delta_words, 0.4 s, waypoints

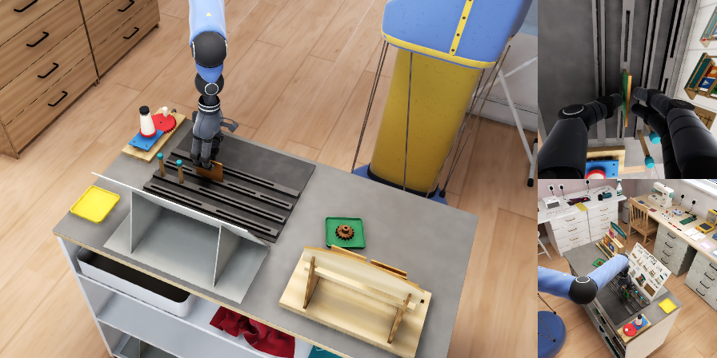R -142 1146 1100, -5 99 -12, -39 -13 -91, 15, tips 0 -19 176, 15 18 178, -15 18 178. Base. Camera 2095, 2 74 67, 100 -3 0

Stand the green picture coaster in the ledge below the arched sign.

R right 0 cw 1 close 13t500508500i500493500m500491500 B500500500
